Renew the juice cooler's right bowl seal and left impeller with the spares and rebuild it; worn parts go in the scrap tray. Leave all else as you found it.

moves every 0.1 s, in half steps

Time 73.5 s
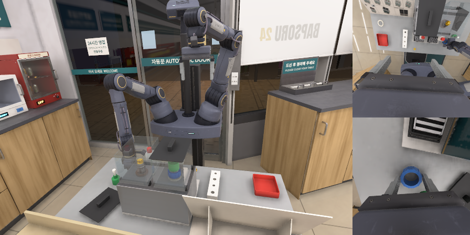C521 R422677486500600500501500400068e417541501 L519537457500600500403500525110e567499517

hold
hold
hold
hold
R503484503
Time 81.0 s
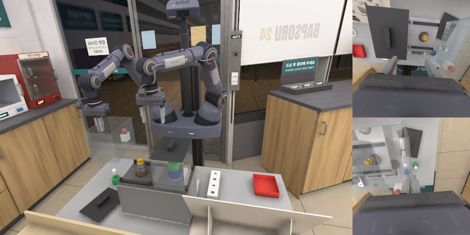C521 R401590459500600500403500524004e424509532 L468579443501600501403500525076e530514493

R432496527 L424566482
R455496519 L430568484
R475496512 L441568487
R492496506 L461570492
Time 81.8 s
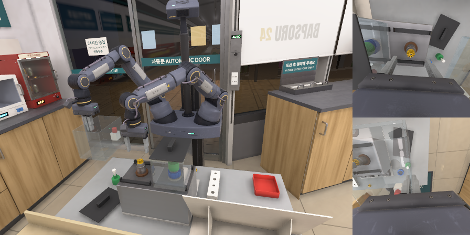C521 R389590463500600500403500524004e421510534 L449612438500600500403500525076e511533484

L503576503
L504552504
L504532504
L503514503
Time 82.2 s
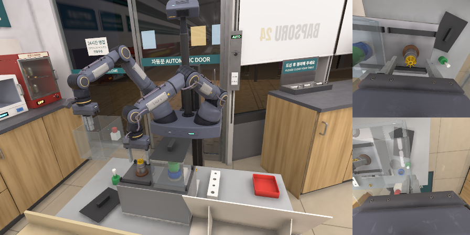C521 R389590463501600500403501524004e420510534 L449624439500600500403500525076e510537482

hold
hold
hold
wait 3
R506496503 L507498504
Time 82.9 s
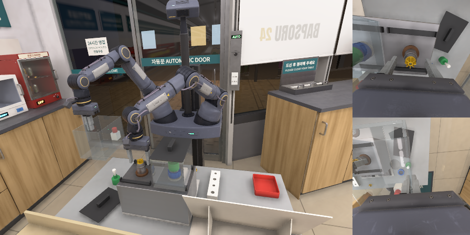C521 R389590463501600500403501524004e420510534 L449625439500600500403500525076e510538482

R507496501
hold
hold
hold
L503516503
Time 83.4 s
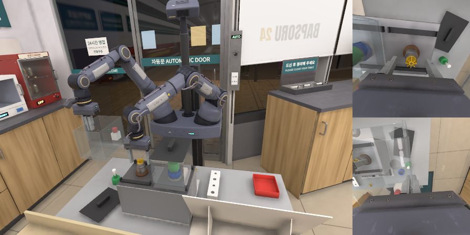C521 R390590463501600500403501524004e421510534 L450624439500600500403500525076e510537482

R503496503 L503536503
L503552503
L503558503
L503548503
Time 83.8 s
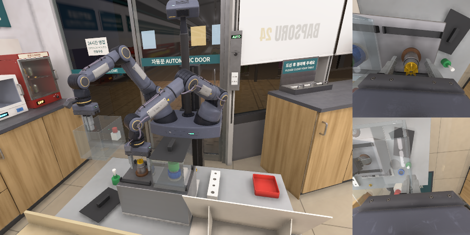C521 R390590463501600500403501524004e420510534 L450634439500600501403500525076e508542480

L503528503
L503514503
L503504503
hold
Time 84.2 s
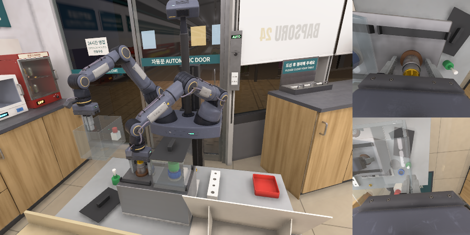C521 R390590463501600500403501524004e421510534 L450639439500600500403500525076e508544480

L503498503499500501470
hold
hold
hold
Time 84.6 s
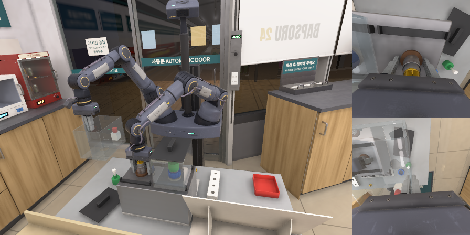C521 R390590463501600500403501524004e421510534 L450638439500600500403500525060e508543480

hold
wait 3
L503490503
L503480503
L503464503
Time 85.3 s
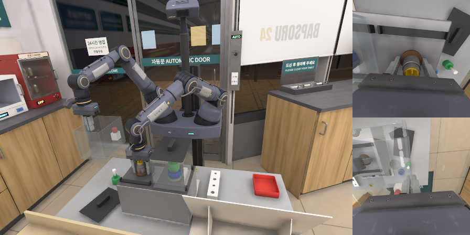C521 R390590462501600500403501524004e421510534 L450638439500600500403500525059e508543480

L501452501
L501452501
L501470501500498500510
L503488503500498500507
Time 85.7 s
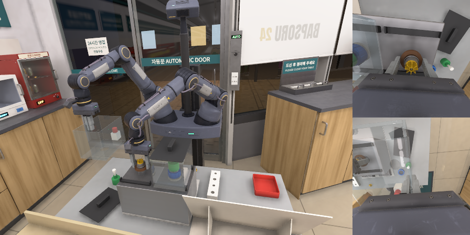C521 R390590463501600500403501524004e421510534 L450630439500600500403500524059e509539481

L503494503
hold
L504504504
L503514503
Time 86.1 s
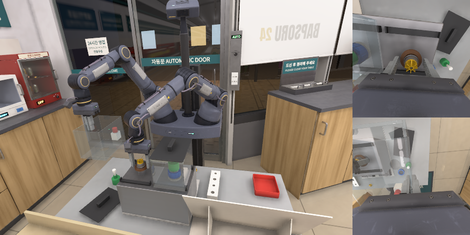C521 R390590463501600500403501524004e421510534 L450630439500600500403500524066e509539482

L503520503
L503516503
hold
hold
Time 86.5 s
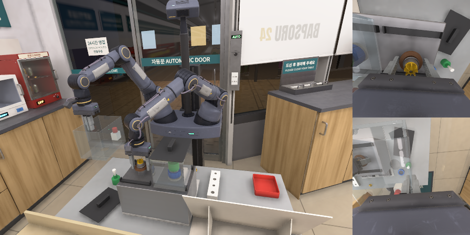C521 R390590463501600500403501524004e420510534 L449633439500600500403500524066e509540481

L504500504500500500480
hold
L503498503
hold
hold
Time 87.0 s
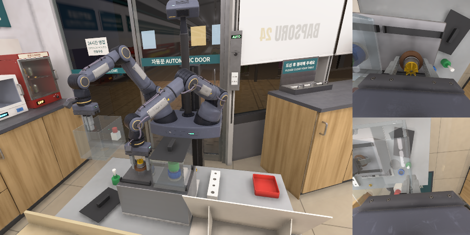C521 R390590463501600500403501524004e421510534 L450633439500600500403500524060e509540481

hold
L503498503
L503492503
L503482503
L503472503
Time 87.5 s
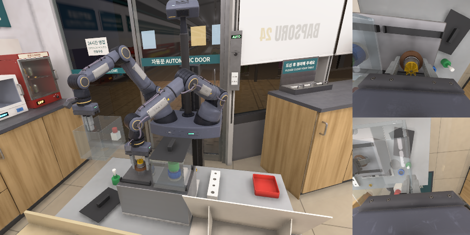C521 R390590462501600500403501524004e421510534 L450632439500600500403500524059e509540481

L501466501
L501458501
L503454503
L504456504
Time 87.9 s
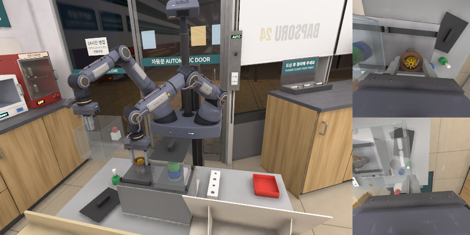C521 R390590463501600500403501524004e421510534 L450624439500600500403500524059e510536483

L504460504
L503466503
L503478503
L503490503
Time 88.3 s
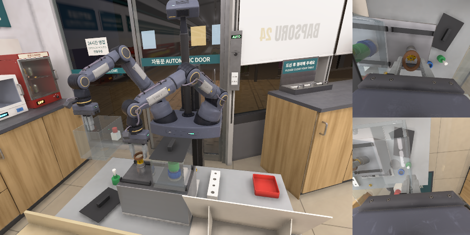C521 R390590463501600500403501524004e420510534 L450617439500600500403500524047e511534484

hold
hold
L506482503
L510462504
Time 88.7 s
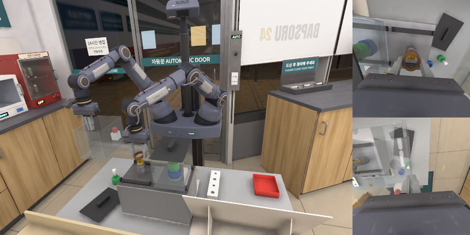C521 R390590463501600500403501524004e420510534 L450615439500600500403500524047e512533484

L524436503
L543420504
L555410505
L565410506
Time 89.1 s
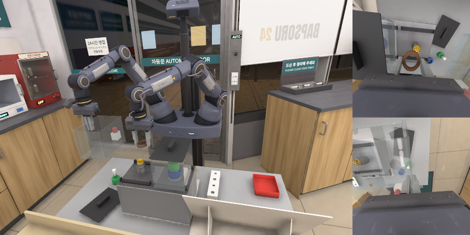C521 R390590463501600500403501524004e420510534 L457599439500600500403500524047e519524487

L579424505
L592442506
L594462505
L594476505
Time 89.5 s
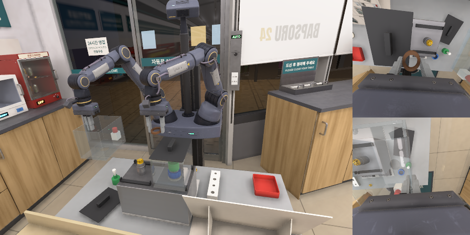C521 R390590463501600500403501524004e420510534 L475586440500600500403500524047e534513492

L598490506
L606496506
L609500505
L602504507
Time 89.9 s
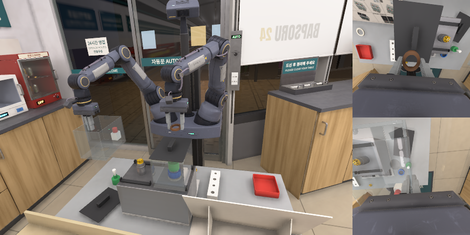C521 R390590463501600500403501524004e420510534 L496585441500600500403500524047e550507498

L602516507
L601528506
L601542506
L598550506
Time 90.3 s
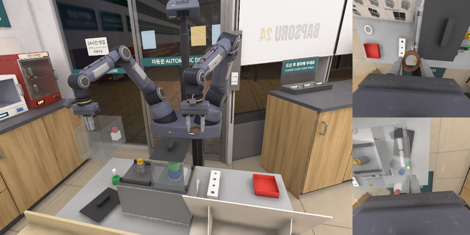C521 R390590463501600500403501524004e420510534 L517591442500600500403500524047e562504503

L592562506
L588570505
L582574505
L579576505
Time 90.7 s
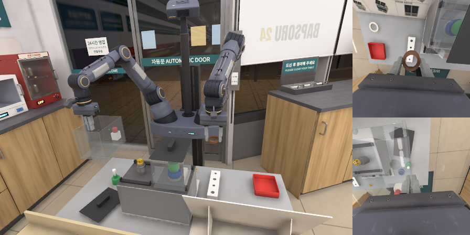C521 R390590463501600500403501524004e420510534 L536605443500600500403500524047e568505504

L582578505
L582578505
L582576505
L582578505
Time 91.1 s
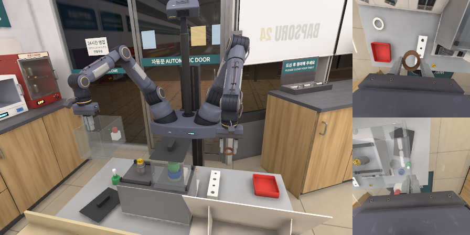C521 R390590463501600500403501524004e420510534 L553621444500600500403500524047e572508499

L582578505
L582576505
L582576505
L581574504
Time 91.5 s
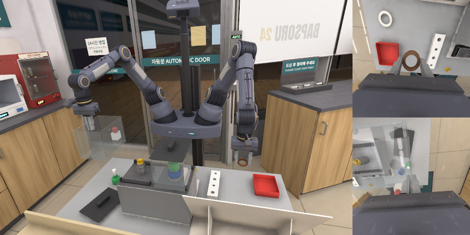C521 R390590463501600500403501524004e420510534 L570638444500600500403500524047e578515491

L582578505
L582578505
L581576504
L578574504
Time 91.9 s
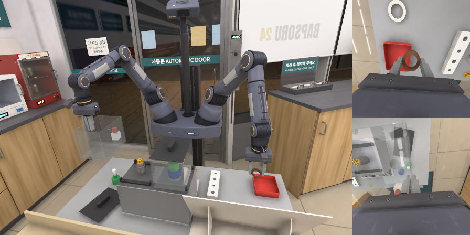C521 R390590463501600500403501524004e420510534 L588655445500600500403500524047e587527484

L570566504
L558556505
L537538504
L519524503
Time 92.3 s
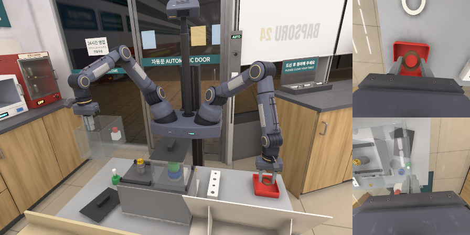C521 R390590463501600500403501524004e420510534 L600667446500600500403500524047e595537480

hold
L501502501
hold
hold
L500500503
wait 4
L499500501
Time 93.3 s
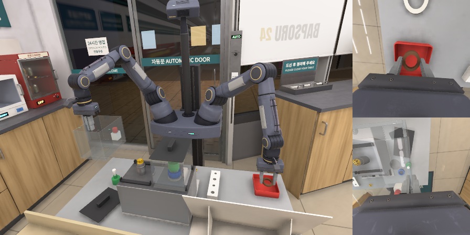C521 R390590463501600500403501524004e420510534 L601668446500600500403500524047e596538480

L497500500
hold
hold
hold
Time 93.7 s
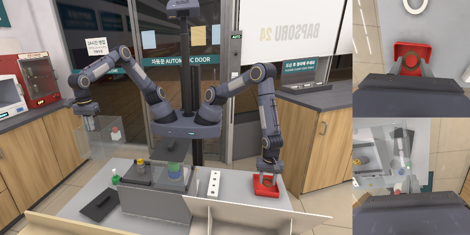C521 R390590463501600500403501524004e420510534 L600668446500600500403500524047e596538480

L497514503
L494528503
L496542502
L499546501
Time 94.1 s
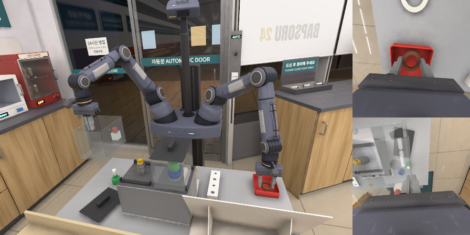C521 R390590463501600500403501524004e420510534 L599675446500600500403500524047e596542477

L500538503
L500526503499502499520
hold
hold
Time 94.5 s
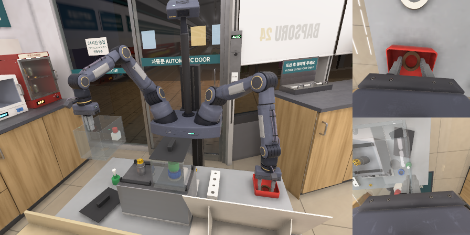C521 R390590463501600500403501524004e421510534 L599679446500600500403500525055e596547475

hold
hold
hold
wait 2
L500484503
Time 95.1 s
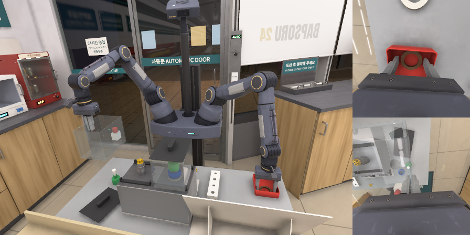C521 R390590463501600500403501524004e421510534 L599679446500600500403500525067e596547475

L500466503
L500452500
L500448494500498500509
L495456479500496500500
